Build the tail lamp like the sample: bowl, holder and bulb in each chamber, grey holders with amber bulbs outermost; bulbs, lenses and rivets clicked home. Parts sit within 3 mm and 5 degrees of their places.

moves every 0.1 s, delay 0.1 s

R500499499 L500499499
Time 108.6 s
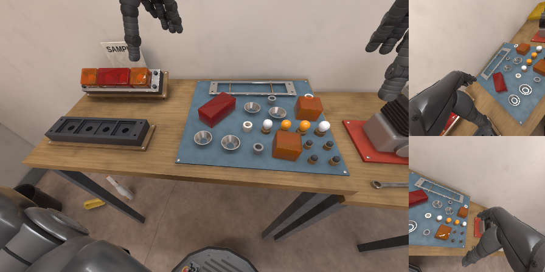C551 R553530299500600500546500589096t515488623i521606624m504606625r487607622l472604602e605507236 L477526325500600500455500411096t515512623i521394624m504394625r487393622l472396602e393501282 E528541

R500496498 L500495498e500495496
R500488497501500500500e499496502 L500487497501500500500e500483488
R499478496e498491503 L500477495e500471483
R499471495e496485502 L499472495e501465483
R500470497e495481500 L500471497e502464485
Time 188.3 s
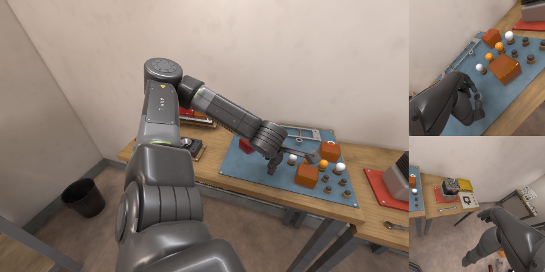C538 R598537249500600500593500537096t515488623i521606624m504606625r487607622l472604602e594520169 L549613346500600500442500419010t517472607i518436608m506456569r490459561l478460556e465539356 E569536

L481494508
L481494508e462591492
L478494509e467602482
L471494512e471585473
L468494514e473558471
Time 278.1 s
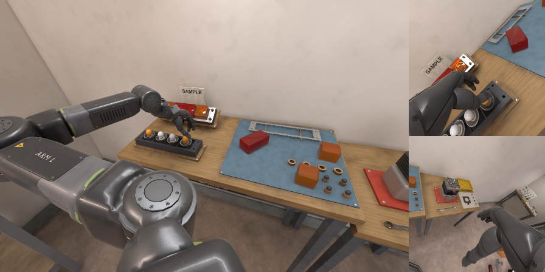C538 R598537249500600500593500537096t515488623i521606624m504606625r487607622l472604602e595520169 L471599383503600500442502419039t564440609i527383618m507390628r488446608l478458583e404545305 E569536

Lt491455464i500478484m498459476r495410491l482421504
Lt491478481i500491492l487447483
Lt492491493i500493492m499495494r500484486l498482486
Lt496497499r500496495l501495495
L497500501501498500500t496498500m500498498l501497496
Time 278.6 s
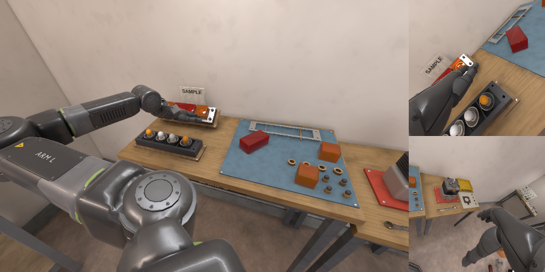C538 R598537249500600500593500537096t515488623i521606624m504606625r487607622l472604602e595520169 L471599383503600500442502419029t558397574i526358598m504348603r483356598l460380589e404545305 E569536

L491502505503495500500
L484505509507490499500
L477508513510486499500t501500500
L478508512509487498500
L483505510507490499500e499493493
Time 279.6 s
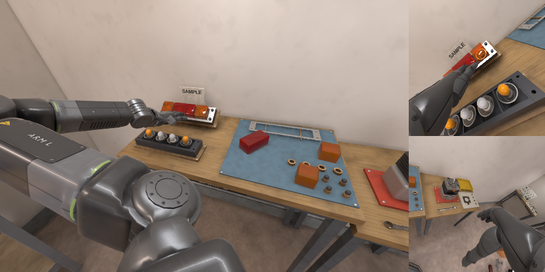C538 R599537249500600500593500537096t515488623i521606624m504606625r487607622l472604602e594520169 L455604393503598522469521407029t557397574i526357597m504347602r483355597l461380589e407529301 E569536

L473510515511484498500t499500500e492522497
L473509516512484498500t501500500e489531496
L473509517512484498500t501500500e489536496
L473509517512484498500e491539497
L473510516512483499500e493542498
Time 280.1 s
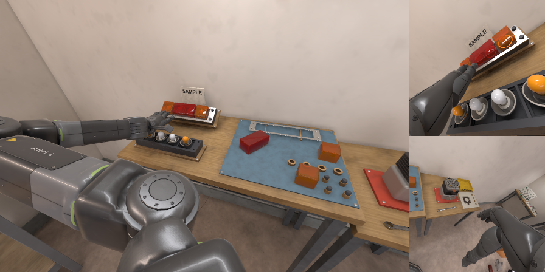C538 R599537249500600500593500537096t515488623i521606624m504606625r487607622l472604602e595520169 L442609402499592540495540408029t556396574i526357597m504347602r483355597l461380589e403543299 E569536

L474510516512483499500e495543499
L477509514510485499500e498535501
L482507511508489499500e501521505
L488504507505492500500e502507507
L493501505504495500500e502503506
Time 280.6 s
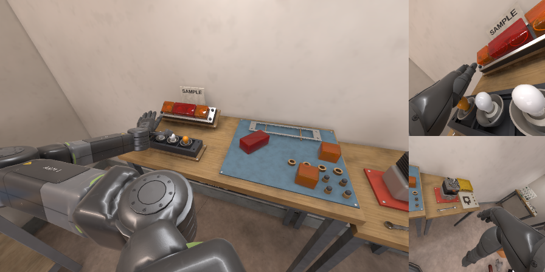C538 R599537249500600500593500537096t515488623i521606624m504606625r487607622l472604602e595520169 L430614408490585552516553417029t556396574i526357597m504347602r483355597l461380589e402556300 E569536

L498500502
hold
hold
hold
L501505500e501498504
L501511499e502496507
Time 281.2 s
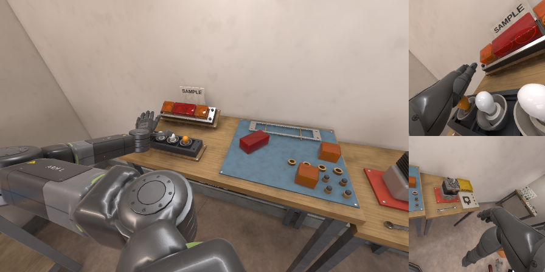C538 R599537249500600500593500537096t515488623i521606624m504606625r487607622l472604602e595520169 L429614409489584554518555418029t556396574i526357597m504347602r483355597l461380589e402557301 E569536

L501514499e503498509
L501513499e503501508
L501511500e502502506
L500510500e502501506
L499510500e503500508
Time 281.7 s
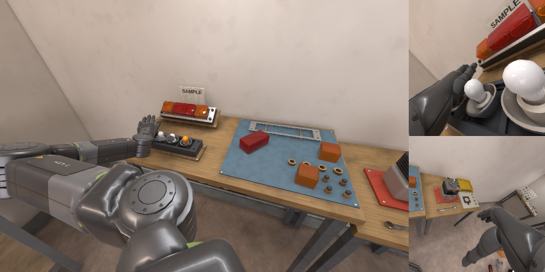C538 R599537249500600500593500537096t515488623i521606624m504606625r487607622l472604602e595520169 L429620409489583554518555419029t556396574i526357597m504347602r483355597l461380589e403556304 E569536

L499514501e503502508
L498517501e503506507
L498520501e502509505
hold
L498519502
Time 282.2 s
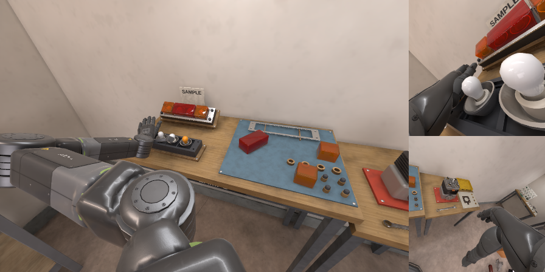C538 R598537249500600500593500537096t515488623i521606624m504606625r487607622l472604602e594520171 L428621411488584553517554418029t556396574i526357597m504347602r483355597l461380589e404552310 E569536

L498519502
hold
hold
L500510501e499507499
L501502500e500496500
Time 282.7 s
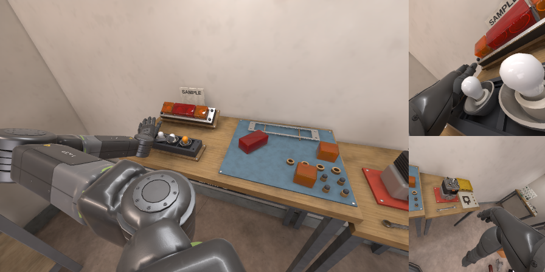C538 R598537249500600500593500537096t515488623i521606624m504606625r487607622l472604602e594520172 L428621411488585552517553417029t556396574i526357597m504347602r483355597l461380589e404550311 E569536

L501493501e500493498
L502484500e498494493
L502477499
L505476497
L517485492501503500500
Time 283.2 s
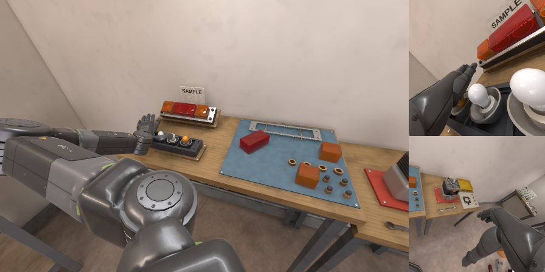C538 R598537249500600500593500537096t515488623i521606624m504606625r487607622l472604602e595520169 L429616409489584553518554418029t556396574i526357597m504347602r483355597l461380589e405544307 E569536

L531494488501506500500
L539499486500509500500
L539502486500509500500
L526506490
L512511495
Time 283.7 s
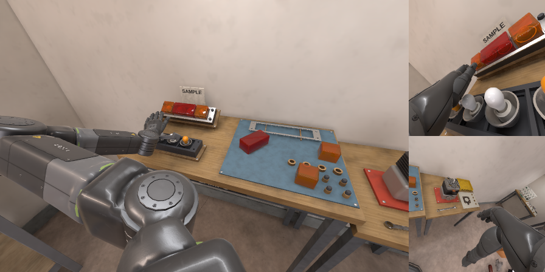C538 R599537249500600500593500537096t515488623i521606624m504606625r487607622l472604602e595520169 L444614404495584555509555417029t556396574i526357597m504347602r483355597l461380589e405545308 E569536

L503514499
L501514500
L500512500e502504506
L500509500e504498509
L500509500e504497509
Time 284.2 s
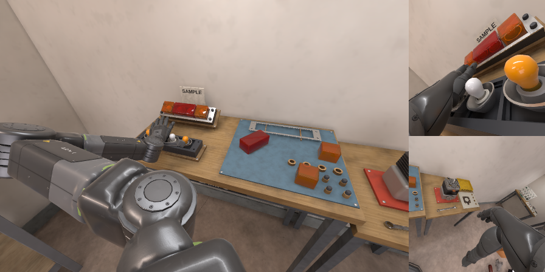C538 R598537249500600500593500537096t515488623i521606624m504606625r487607622l472604602e595520169 L445620403495583555508555417029t556396574i526357597m504347602r483355597l461380589e406548310 E569536

L499511500e504500508
L499514501
L499515502
L499515501
hold
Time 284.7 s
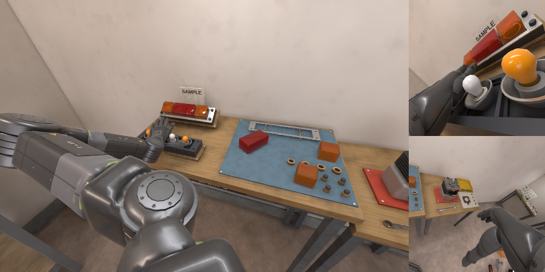C538 R598537249500600500593500537096t515488623i521606624m504606625r487607622l472604602e594520171 L445621405495584554508554416029t556396574i526357597m504347602r483355597l461380589e407546314 E569536

L499515502
hold
hold
L500508501
L501501500
L501493500
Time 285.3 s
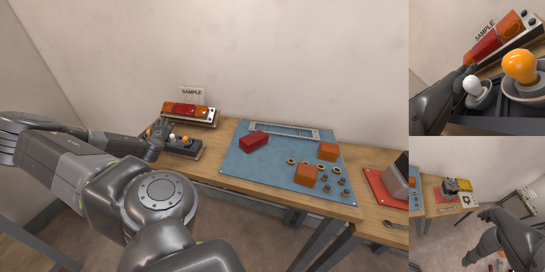C538 R598537249500600500593500537096t515488623i521606624m504606625r487607622l472604602e594520171 L445621404494585553508553416029t556396574i526357597m504347602r483355597l461380589e407545314 E569536

L502485500
L502478499
L504478497502501500500
L515485493501504500500
L528494489501506500500
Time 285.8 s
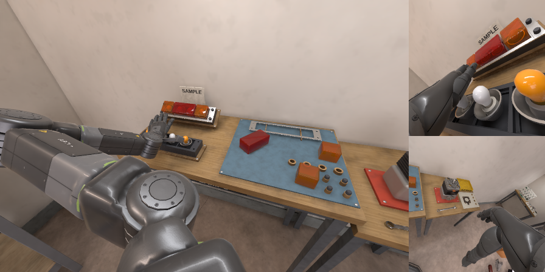C538 R598537249500600500593500537096t515488623i521606624m504606625r487607622l472604602e595520169 L446614403496584555508555417029t556396574i526357597m504347602r483355597l461380589e406541309 E569536

L536500487500508500500
L536502487500508500500
L523506491e504503510
L510511495
L502514499
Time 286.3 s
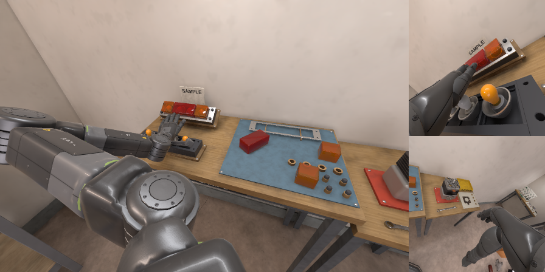C538 R598537249500600500593500537096t515488623i521606624m504606625r487607622l472604602e594520169 L460615398501584555499555416029t556396574i526357597m504347602r483355597l461380589e407543313 E569536

L501514500
L500511500
L500509500
L500509500
L500511501
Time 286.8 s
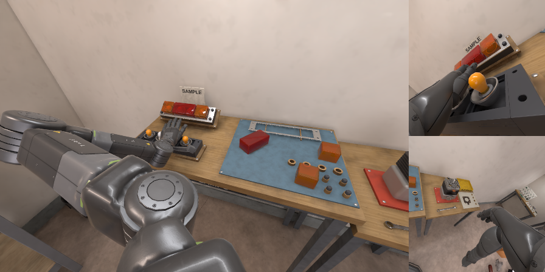C538 R598537249500600500593500537096t515488623i521606624m504606625r487607622l472604602e594520169 L460620398501583555499555417029t556396574i526357597m504347602r483355597l461380589e408546315 E569536

L499514501
L499516501
L499516501500500500500
hold
hold
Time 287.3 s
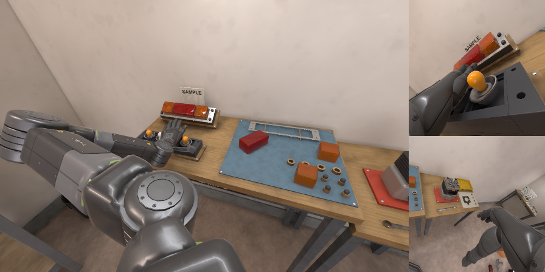C538 R598537249500600500593500537096t515488623i521606624m504606625r487607622l472604602e594520171 L459621399501584554498554416029t556396574i526357597m504347602r483355597l461380589e408546317 E569536

L500508501
L501501500
L502493500
L502485500
L502478499
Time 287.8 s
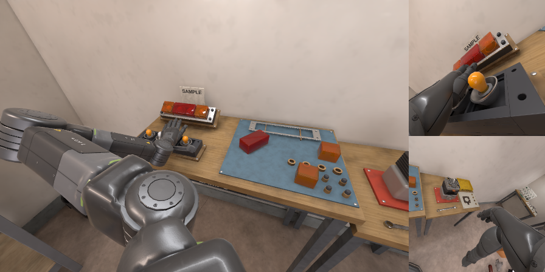C538 R598537249500600500593500537096t515488623i521606624m504606625r487607622l472604602e595520169 L460620398501585553499553415029t556396574i526357597m504347602r483355597l461380589e408544314 E569536

L504477497502501500500
L516485492501504500500
L530494488500507500500
L539500485500508500500
L539502486500508500500
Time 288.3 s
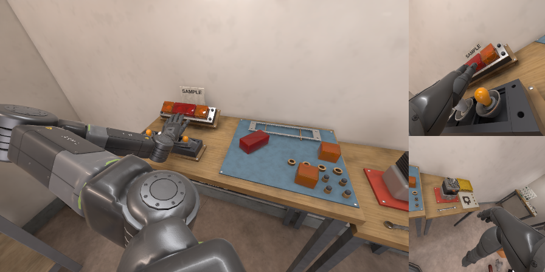C538 R598537249500600500593500537096t515488623i521606624m504606625r487607622l472604602e595520169 L467613395505584554494555416029t556396574i526357597m504347602r483355597l461380589e409542315 E569536

L526506490500505500500
L511511495
L502514498500501500500
L500513500
L501511500
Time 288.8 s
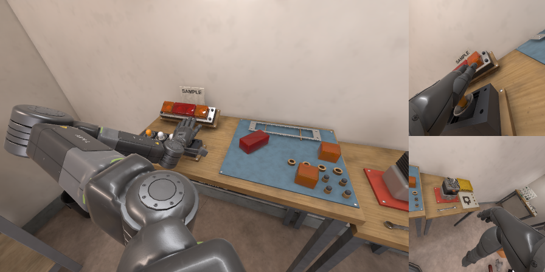C538 R598537249500600500593500537096t515488623i521606624m504606625r487607622l472604602e594520169 L476618391508584554488555417029t556396574i526357597m504347602r483355597l461380589e410546319 E569536

L501510501
L500509501
L499510500
L499513501
L499515502
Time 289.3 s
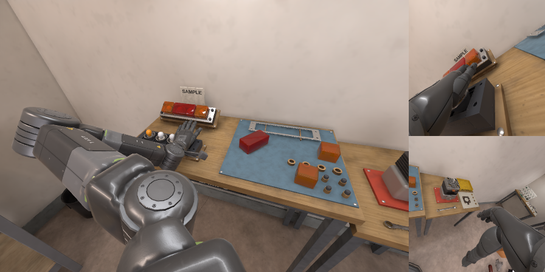C538 R598537249500600500593500537096t515488623i521606624m504606625r487607622l472604602e594520170 L476621393508584554488555417029t556396574i526357597m504347602r483355597l461380589e411548322 E569536

L499515502
hold
hold
hold
L499508501
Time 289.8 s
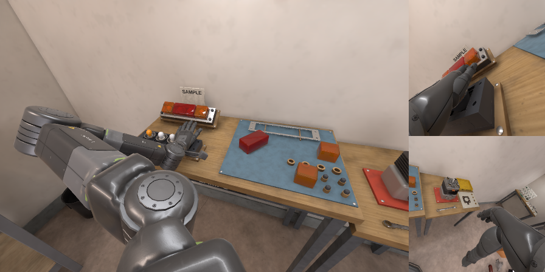C538 R599537249500600500593500537096t515488623i521606624m504606625r487607622l472604602e594520171 L476621393507584553487554417029t556396574i526357597m504347602r483355597l461380589e411547323 E569536

L500501500
L501492500
L501484500
L501478499
L501478498
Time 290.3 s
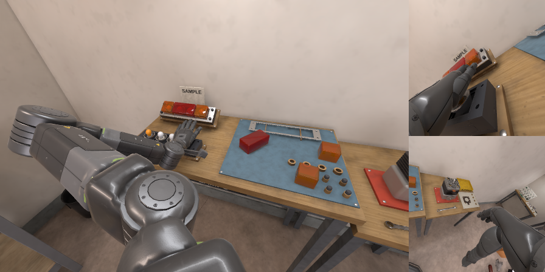C538 R598537249500600500593500537096t515488623i521606624m504606625r487607622l472604602e594520169 L476617391508584553488554417029t556396574i526357597m504347602r483355597l461380589e410544318 E569536

L502485498
hold
hold
hold
hold
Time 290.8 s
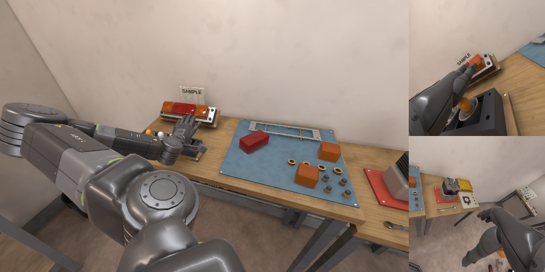C538 R598537249500600500593500537096t515488623i521606624m504606625r487607622l472604602e594520169 L476613391508584554488555417029t556396574i526357597m504347602r483355597l461380589e409543317 E569536

hold
L500499500500499501500
L499498501499499502500
L499498502497499504500e502497502
L499497502495498505500e501498501
L500496503494498505500e500498501
